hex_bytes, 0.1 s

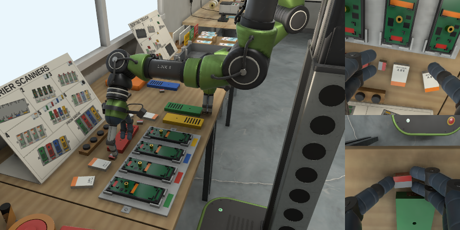R 154 606 1056, 0 100 0, -23 0 -97, 20, tips 0 -19 145, 12 18 146, -12 18 147. L -158 515 689, 0 100 0, -24 0 -97, 68, tips 0 43 145, 12 -42 146, -12 -43 146. Base. Camera 623, 0 52 86, 100 0 0

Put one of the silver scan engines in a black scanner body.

8038087B2800800800F57800800800800800800800800800800800800800800800761800800800800800800800800800800800800
